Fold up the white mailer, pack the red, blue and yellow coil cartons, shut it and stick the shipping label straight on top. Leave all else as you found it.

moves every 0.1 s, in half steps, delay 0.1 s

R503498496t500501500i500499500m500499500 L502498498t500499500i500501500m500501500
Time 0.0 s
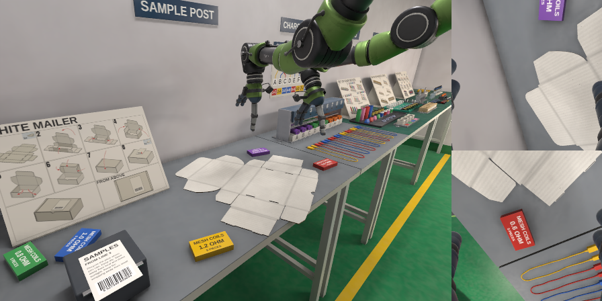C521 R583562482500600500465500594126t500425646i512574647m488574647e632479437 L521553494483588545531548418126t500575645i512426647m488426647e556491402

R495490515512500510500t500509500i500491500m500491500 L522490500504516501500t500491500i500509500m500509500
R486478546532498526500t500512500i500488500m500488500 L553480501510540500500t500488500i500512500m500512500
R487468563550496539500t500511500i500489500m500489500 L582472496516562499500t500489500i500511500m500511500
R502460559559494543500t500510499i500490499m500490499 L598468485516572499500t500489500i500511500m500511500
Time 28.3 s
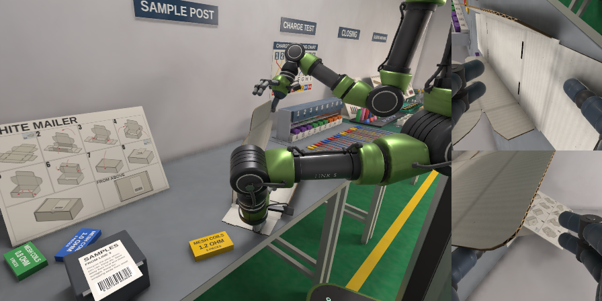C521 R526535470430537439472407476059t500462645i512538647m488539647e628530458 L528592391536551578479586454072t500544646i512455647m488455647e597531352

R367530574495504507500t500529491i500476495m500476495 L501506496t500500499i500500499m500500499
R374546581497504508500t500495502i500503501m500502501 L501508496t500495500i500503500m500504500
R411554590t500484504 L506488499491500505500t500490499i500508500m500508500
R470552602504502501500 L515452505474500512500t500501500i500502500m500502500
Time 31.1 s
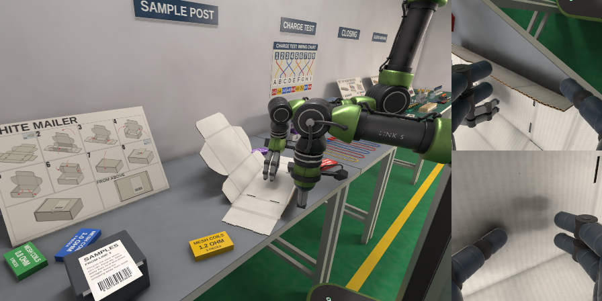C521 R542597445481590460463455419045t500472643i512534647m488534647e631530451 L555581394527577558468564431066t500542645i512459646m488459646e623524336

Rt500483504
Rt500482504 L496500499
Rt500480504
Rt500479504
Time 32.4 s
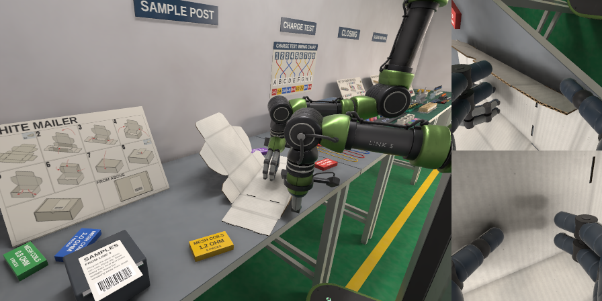C521 R541596444481590460463456418049t500468646i512534647m488534647e630530451 L551586399531568566471573438066t500542645i512459646m488459646e616527342

Rt500472500 L436502574
L454496587
Rt500472500 L477500597
Rt500472500 L507510599
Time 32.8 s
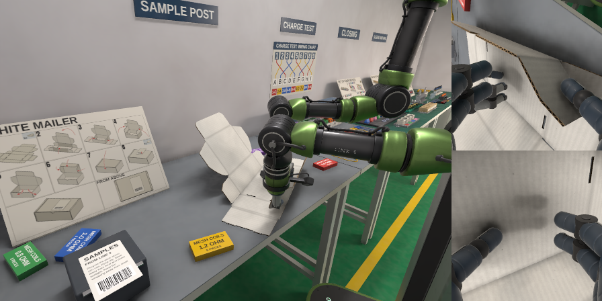C521 R541596444481590460463456418050t500467645i512534647m488534647e630530451 L542587411533564569473577442066t500542645i512459646m488459646e604530345

Rt500472500 L530522593
Rt500471500 L546530571
L553534546
L539526523
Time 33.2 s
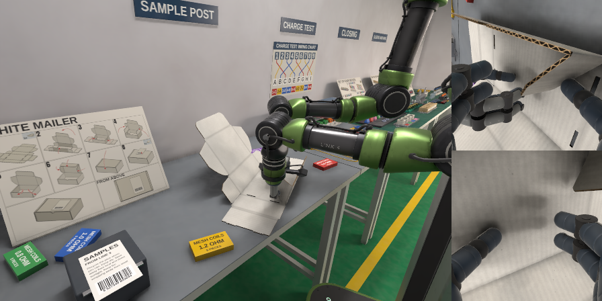C521 R541596444481590460463456419050t500467645i512534647m488534647e630530451 L545589423533564569472577442066t500542645i512459646m488459646e600530345

Lt500499501
Rt500470499
L502502502
hold
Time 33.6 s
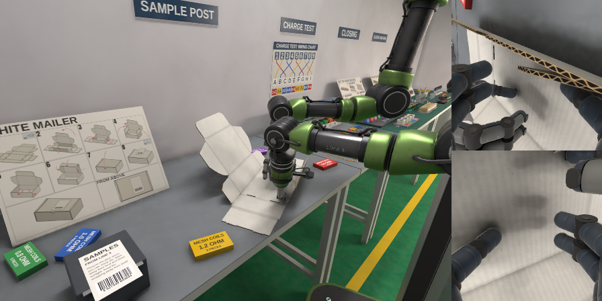C521 R541596444481590460463456419051t500466645i512534647m488534647e630530451 L550592426533564569473577442066t500542646i512459646m488459646e601530343

Rt500470499
hold
hold
L499502506
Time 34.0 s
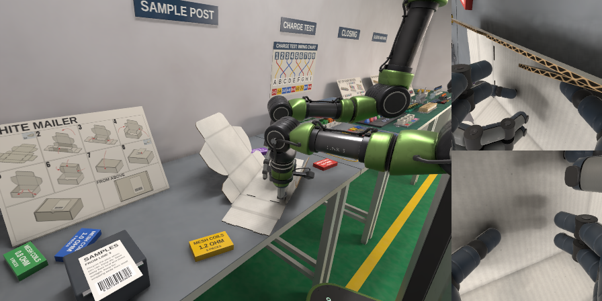C521 R541596444481590460463456419051t500466645i512534647m488534647e630530451 L551592426533564569473577442066t500542646i512459646m488459646e602530343

Lt500500499
hold
L497502506t500501499
Rt500471500
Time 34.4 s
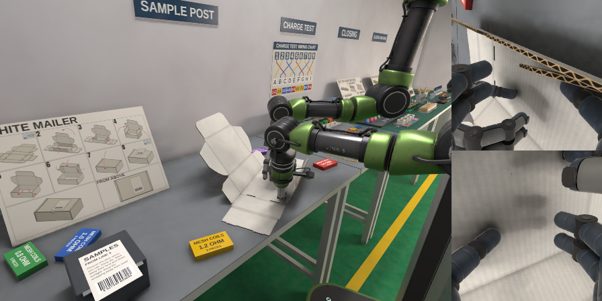C521 R541596444481590460463456419051t500466645i512534647m488534647e630530451 L551593426533564569473577442066t500542645i512459646m488459646e601530343

L497502504
hold
L496500501
L470490489
L436476472
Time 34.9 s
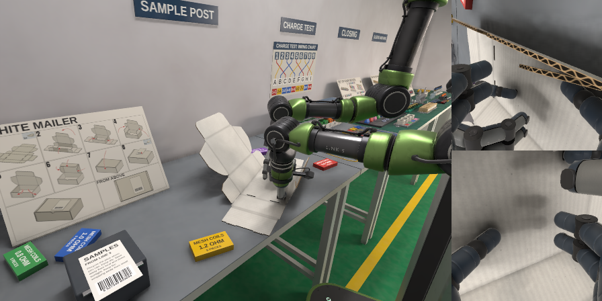C521 R541596444481590460463456419051t500466645i512534647m488534647e630530451 L550593426533564569473577442066t500542645i512459646m488459646e601530343

L405470442500500502500t500500501
L387472417501500504500
Rt500472500 L372480408504500511500
L358488418508500522500
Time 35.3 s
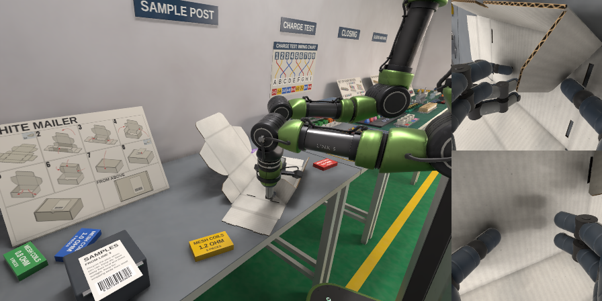C521 R541596444481590460463455419051t500466645i512534647m488534647e630530451 L539588419532564570472577443066t500542646i512459646m488459646e599531347

L348502453511500528500
L343520493512500533500
L365530537513500531500
L399532567510498524500
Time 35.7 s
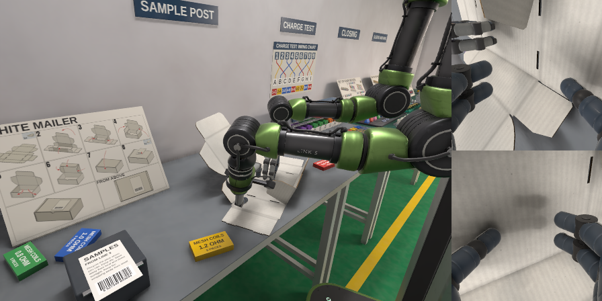C521 R541596444481590460463456419051t500466645i512534647m488534647e630530451 L516588409525563574462576448066t500542646i512459646m488459646e590531352

L456516576
L509496567500498502500
L550478548494500489500
L572464531489500480500
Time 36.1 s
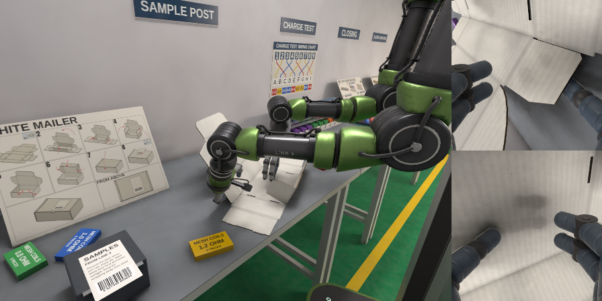C521 R541596444481590460462456419051t500466645i512534647m488534647e630530451 L505590420519562576456574450066t500542646i512459646m488459646e582530355

Rt500473501 L577466536488500476500
L574474550488500476500t500499499
L562494572488500476500
L550514584488500476500
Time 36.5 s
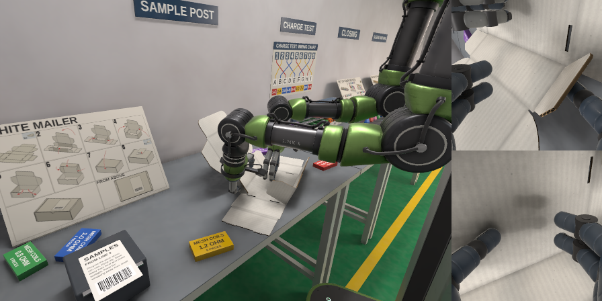C521 R541596444481590460463456419051t500466645i512534647m488534647e630530451 L516586425525564573464576446067t500543646i512459646m488459646e585531355

L530530584491500480500
L511542573t500498500
L500536549
hold
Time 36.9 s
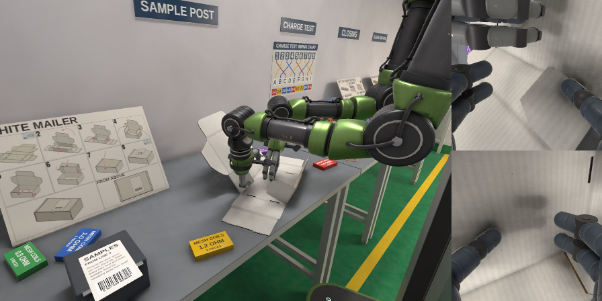C521 R541596444481590460463456419051t500466645i512534647m488534647e630530451 L523589437532565569472576442066t500542645i512459646m488459646e579530360

L496510509
hold
Lt500501501
Lt500502501
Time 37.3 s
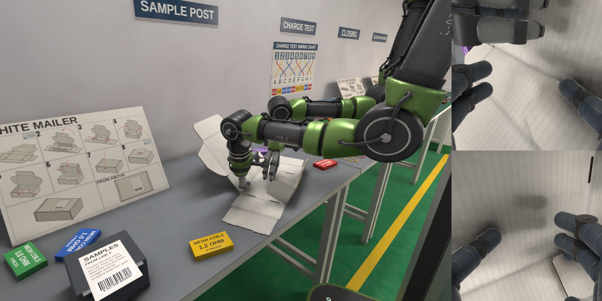C521 R541596444481590460463456419051t500466645i512534647m488534647e630530451 L522591440533565569473576441064t500540645i512459646m488459646e577529362

Lt500499501i500501500m500501500
L500490486t500491500i500509500m500509500
L504468456t500488500i500512500m500512500
L499456416t500488500i500512500m500512500
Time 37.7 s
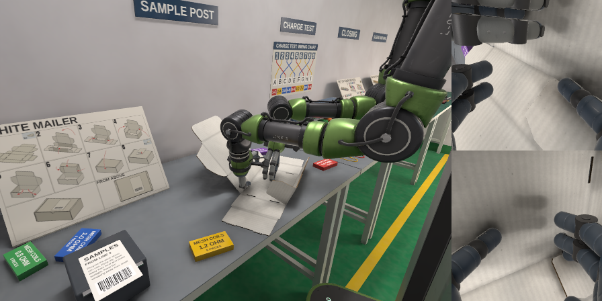C521 R541596444481590460463456419050t500467645i512534647m488534647e630531451 L522591439533565569473576441055t500536646i512463646m488463646e579530361

L486458382t500489500i500512500m500512500
Rt500471500 L477474364498502500500t500495500i500510500m500510500
L473492353496502501500t500496500i500505500m500505500
L474506351493502503500i500501500m500501500
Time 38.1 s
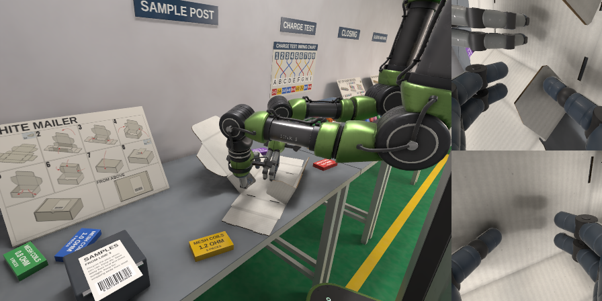C521 R541596444481590460463456419050t500467645i512534647m488534647e630531451 L521585423532564569472576442032t500524646i512475646m488475646e584531356

L474514349491500503500t500493498i500503499m500502499
L475520355491500503500t500499500i500500501m500500501
L475524366489500504500t500496499i500503500m500503500
L474532386489500504500t500502501i500501501m500501501
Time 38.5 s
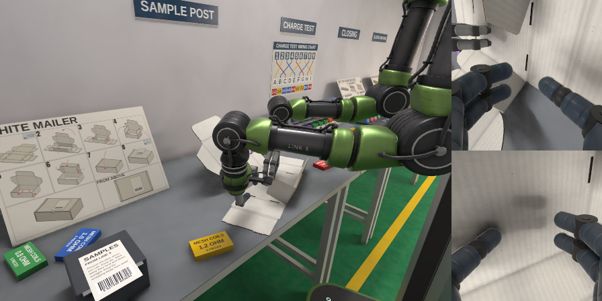C521 R541596444481590460463456419051t500466645i512534647m488534647e630530451 L517586399531567567471574439025t500520645i512478646m488478646e588531353

L472538408489500504500i500501500m500501500
L475534437491500503500
hold
L492510486t500501500
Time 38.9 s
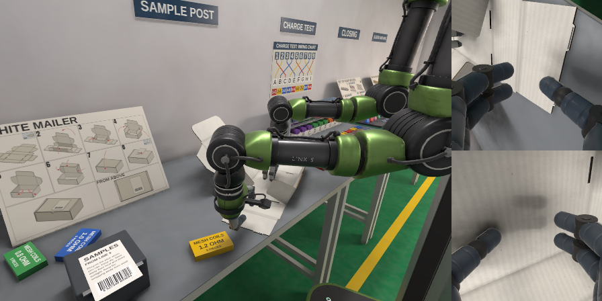C521 R541596444481590460463456419051t500466645i512534647m488534647e630530451 L513591383530571564470571436025t500521646i512479647m488479647e587531352

hold
L498502502
hold
L499504504
L501516508
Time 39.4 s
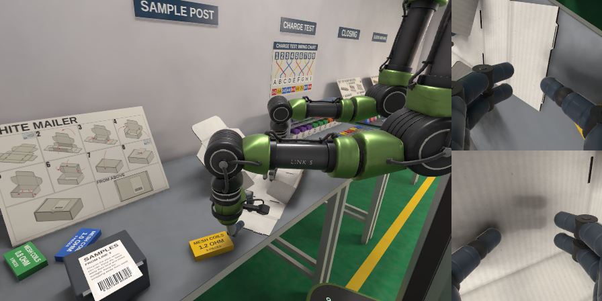C521 R541596444481590460463456419051t500466645i512534647m488534647e630530451 L512592381530572563469570435026t500522646i512479647m488479647e586531352

L503528515
L507536517
L509536520
L509526520
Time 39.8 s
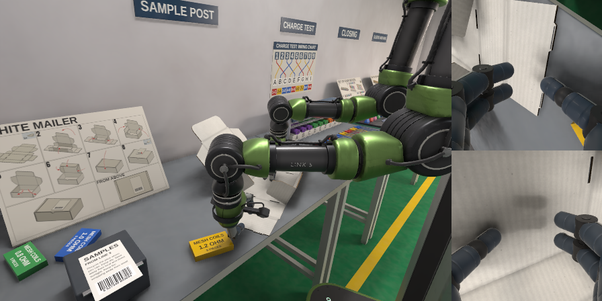C521 R541596444481590460463456419051t500466645i512534647m488534647e630530451 L513596382530572563469570435026t500522646i512479647m488479647e586531352

L508514522
L508506524
L508504522
L509504520t500502501
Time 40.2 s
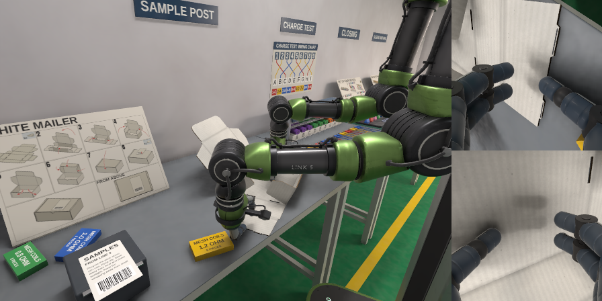C521 R541596444481590460463456419051t500466645i512534647m488534647e630530451 L514598384529572563469569435025t500521645i512479647m488479647e587531352

Lt500501501
hold
Rt500474501
hold
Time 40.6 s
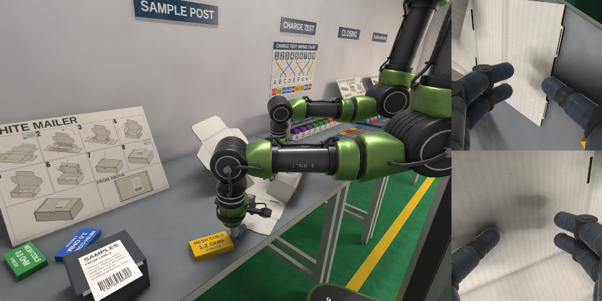C521 R541596444481590460463456418052t500465645i512534647m488534647e630530451 L514598385529573562469569434027t500523645i512479647m488479647e588531352

Lt500499501
Rt500474501 L506506513
L505500515500500498500t500498501
Rt500474501 L505492517498500500500
L507482519493500503500
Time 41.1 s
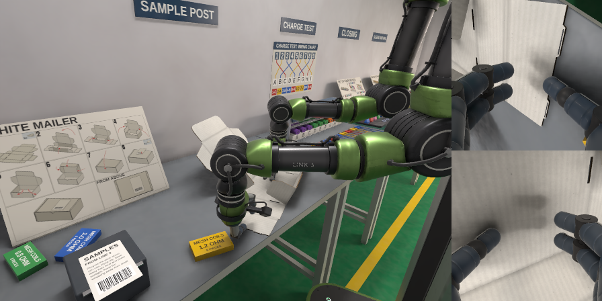C521 R541596444481590460463456418051t500466645i512534647m488534647e630530451 L514597385529573562469568434029t500525646i512479647m488479647e588531352

Rt500474501 L508470522489502504500t500495500
L510462524487500506500t500491499
L511458528484500507500t500488498
L514458533484500507500t500486497
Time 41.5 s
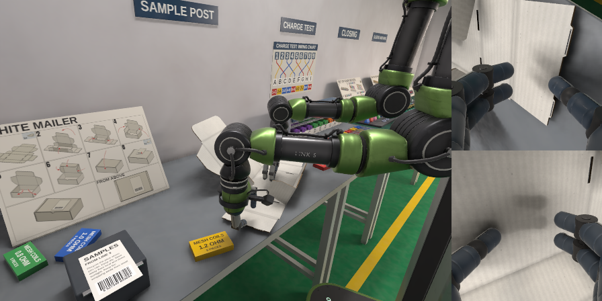C521 R541596444481590460462456418051t500466645i512534647m488534647e630531451 L515591387526579555466561428034t500530648i512479647m488479647e591531352

L517462540484500507500t500485497
L521466544485502505500t500484496
L522474551487502506500t500483496
L525482553487502506500t500484496
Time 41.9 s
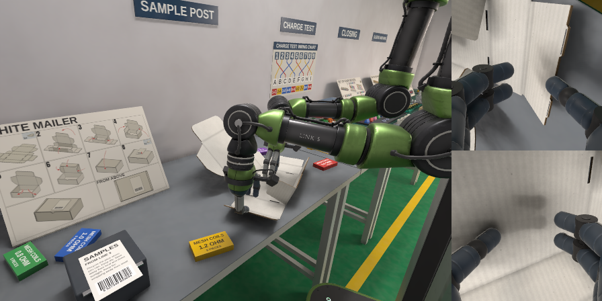C521 R541596444481590460463456418051t500466645i512534647m488534647e630530451 L517585391522586547464552423029t500526646i512479647m488479647e592531351

L524490557487500506500t500488497
L525494555487500506500
L523498553485500505500t500502502
L522500551485500505500t500506503
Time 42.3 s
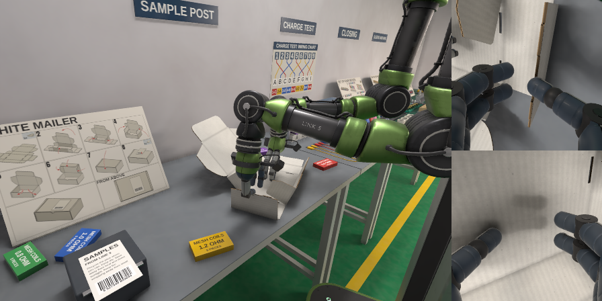C521 R541596444481590460463456419050t500467645i512534647m488534647e630531451 L521583400518591539461542418014t500510642i512479647m488479647e593531351

L517500542487500506500t500509503
Lt500509502
Rt500472501 Lt500507501
Rt500472500
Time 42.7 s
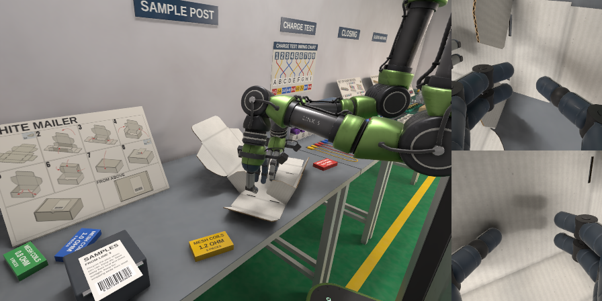C521 R541596444481590460463456419050t500467645i512534647m488534647e630531451 L524583404516593533460537416023t500519645i512479647m488479647e592531351

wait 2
Rt500472500
hold
Rt500472500 L492502488505500497500
L481502468511500494500
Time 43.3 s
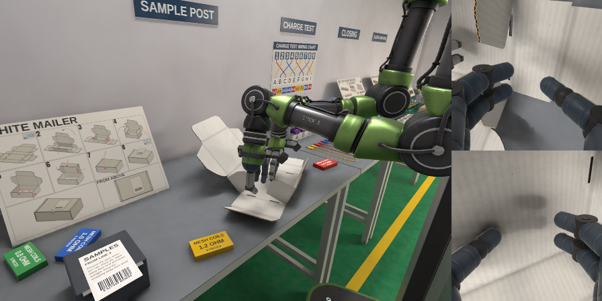C521 R541596444481590460463456419051t500466645i512534647m488534647e630530451 L523583404516593533460537416026t500522645i512479647m488479647e592531351

Rt500471500 L471504446522500490500
L465506433531500485500
L470506440529500487500
hold
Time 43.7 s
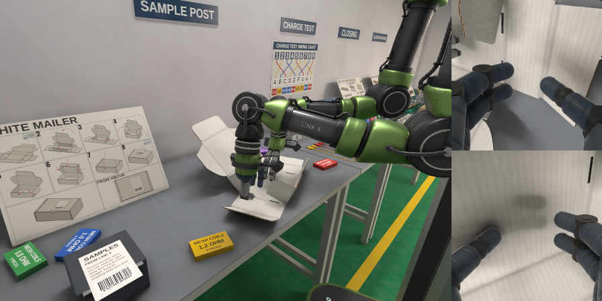C521 R541596444481590460463456419051t500466645i512534647m488534647e630530451 L519583395522586547463552423026t500522645i512479647m488479647e593531351

hold
hold
hold
L496502499502500498500t500501500i500499500m500499500
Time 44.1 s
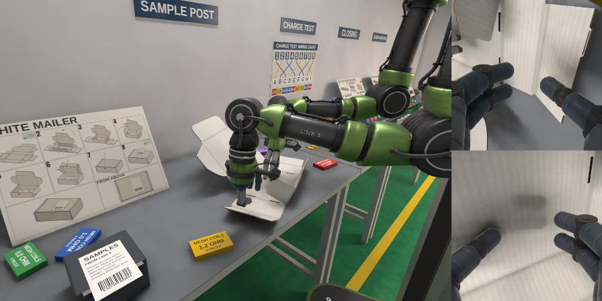C521 R541596444481590460463456419051t500466645i512534647m488534647e630530451 L518583393523584549464555424026t500522645i512479647m488479647e593531351

L487508479514500492500t500510500i500491500m500491500
L479516460529500485500t500518500i500482500m500483500
L475528455540500479500t500524500i500476500m500476500
L480534466545500477500t500526500i500473500m500473500
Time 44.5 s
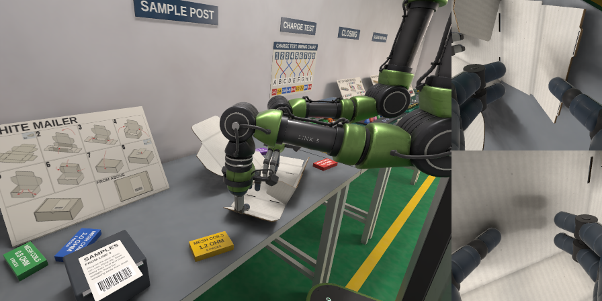C521 R541596444481590460463456419051t500466645i512534647m488534647e630530451 L517584389527578557467563430049t500534645i512468647m488468647e592531352

L496532499544500479500t500521500i500478499m500478499
Rt500471500 L512524533540500481500i500487499m500487499
L529516566529500487500
L538510584518500491500
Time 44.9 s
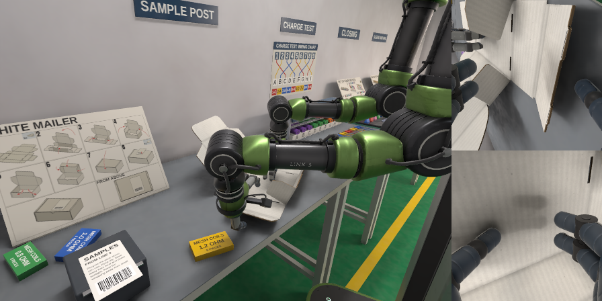C521 R541596444481590460462456419051t500466645i512534647m488534647e630530451 L517589391536556575476583449098t500558646i512444647m488444647e586531352

L540506586m500499500
L537502580
L532496571
L527488564
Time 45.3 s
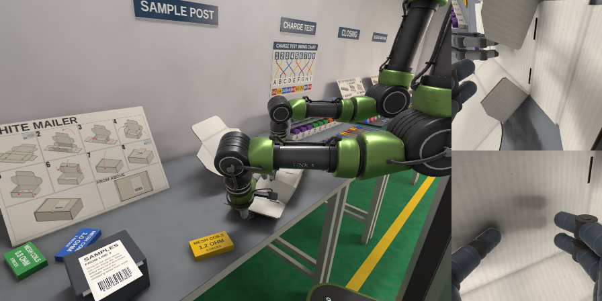C521 R541596444481590460463456419051t500466645i512534647m488534647e630530451 L523589404537553576477585452100t500560645i512443646m488443647e589531352

L523472553t500498500
L519456544
L517446542
L518446546t500497501
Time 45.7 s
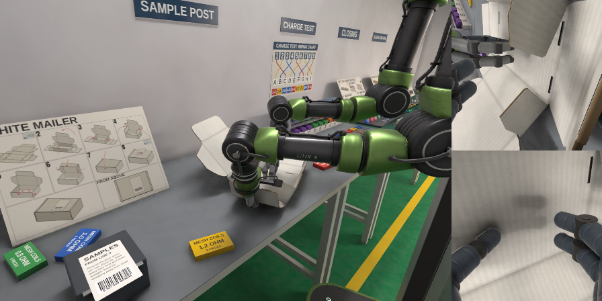C521 R541596444481590460462456419051t500466645i512534647m488534647e630530451 L526584410536553576477585452101t500561645i512443646m488443647e591531352

L523454553t500496501
L524464557
L519478544t500495501
hold
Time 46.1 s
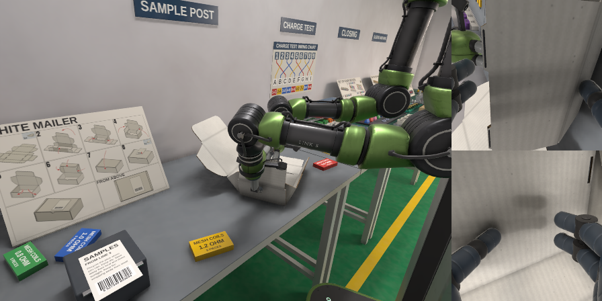C521 R541596444481590460463456419051t500466645i512534647m488534647e630530451 L531577419537553576477585452100t500560645i512443646m488443647e593531351

Rt500470500 Lt500495501
hold
hold
hold
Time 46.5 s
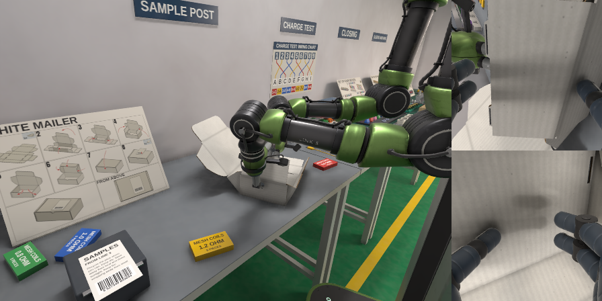C521 R541596444481590460463456419051t500466645i512534647m488534647e630530451 L531576420537553576477585452098t500558646i512443646m488443647e593531351

R503526496t500463497i500507500m500507500 L487508479t500499500i500508500m500508500
R501524492t500462497 L474514453t500501500i500512500m500512500
R501524492t500462496i500505500 L462514428i500512500m500512500
Rt500463496 L456506415496500501500i500512500m500512500
L450486404489500506500i500512500m500512500
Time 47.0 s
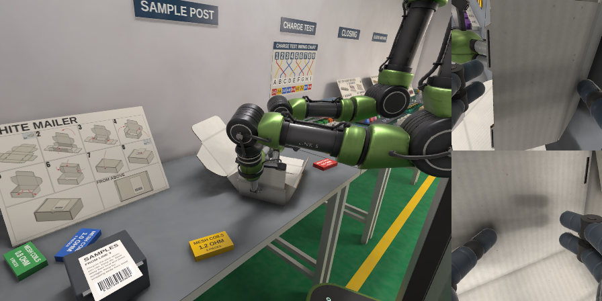C521 R540596443481590460463456419062t500461645i512540647m488540647e630530451 L528577414537553577477585452089t500559646i512453646m488453647e592531351

R506522503 L450460402482500511500t500496500i500502500m500502500
R509488506491500503500 L466426429483498517500t500484500i500507499m500507499
R514448513489500504500 L491402472486498520500t500498500i500503500m500503500
R531414534485502505500t500471496 L523406532490500523500t500494499i500504500m500504500
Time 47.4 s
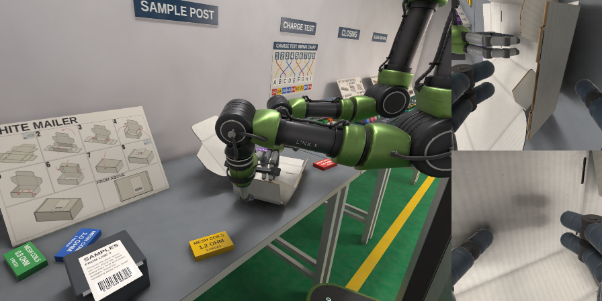C521 R540595442481590460463455419067t500456645i512540647m488541647e630531451 L521573398534559573474581447076t500554646i512461646m488461646e591531352

R547392555480502511500t500491498 L547426581490500521500t500489500
R571390580473502514500t500520503 L565460615491500519500t500489499
R593404596471500515500t500527504 L570488630489498516500t500488500m500501500
R615426594473500514500t500523503 L571514637485498514500t500493499i500507499m500507499
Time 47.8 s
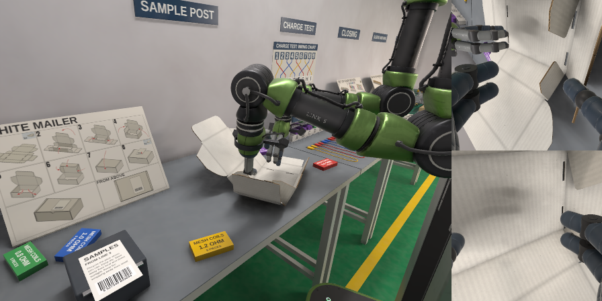C521 R548579451476583450464445425083t500440644i512540647m488541647e641531451 L526560410525568569464572441060t500542645i512465646m488465646e596531350

R636450581478498510500t500512501 L565536635482498511500t500483497i500515497m500515497
R654474560 L554568617474498508500t500498500i500501500m500501500
R661498541491500503500 L541602592466498506500t500501501i500494501m500494501
R649538516500500500500t500501500 L526628561459498503500
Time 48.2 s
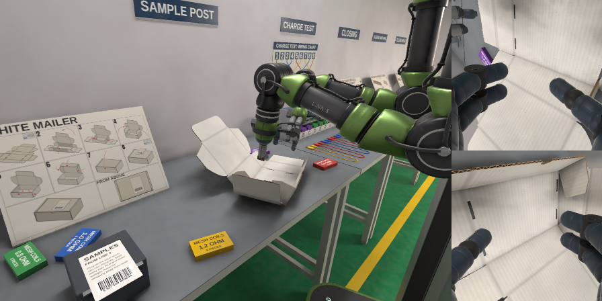C521 R565571463472576441468435431067t500457646i512540647m488541647e651530445 L535565428520576562461564434039t500530644i512474645m488474645e593531350

R624572500505500497500 L516638537459498501500
R581570492 L507628519465498500500
R542544493 L505612509476498500500
L502592502486498501500
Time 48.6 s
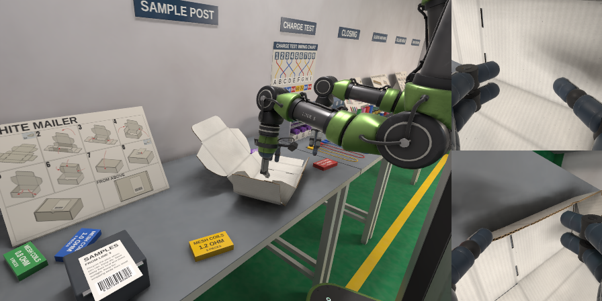C521 R587580465472576442467435431066t500457646i512540647m488541647e664526431 L538588437519588543461547421052t500535645i512466646m488466646e586531359

L500576500
L502550498496500501500
hold
L506524503t500507502
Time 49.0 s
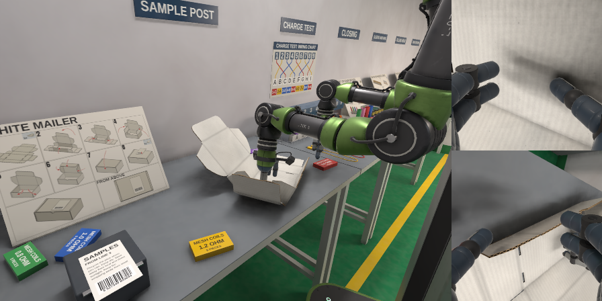C521 R588581465472577442467436431066t500457646i512540647m488541647e664525431 L538597436518591538461542418047t500530644i512466646m488466646e585530360

Lt500509503
Lt500512503
Lt500513504
Lt500515504
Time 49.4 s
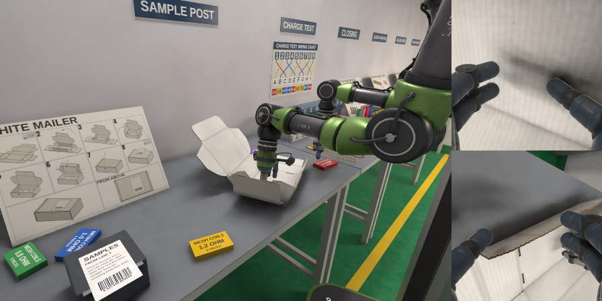C521 R588581465472577442467436431066t500457646i512540647m488541647e664525431 L538598436517592536461540417045t500528643i512466646m488466646e584530361

R496504501498500502500 Lt500516504
R480522500489500506500 Lt500517504
R460542499478500510500 Lt500518504
R438546503474500512500 Lt500519504
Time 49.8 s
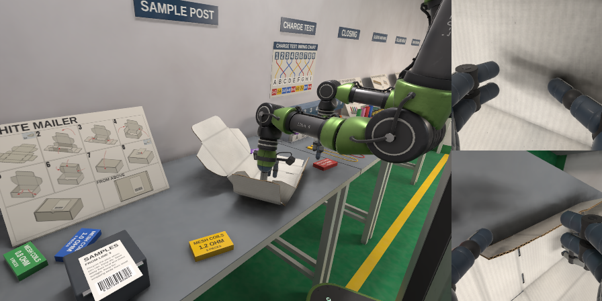C521 R588581465472576441468435432066t500457646i512540647m488541647e664526431 L538598436517592536461540417047t500529643i512466646m488466646e584530361

R421534510476500510500 Lt500520504
R409514510484500507500 Lt500521504
R402498503 Lt500522503
R404494479 Lt500522503
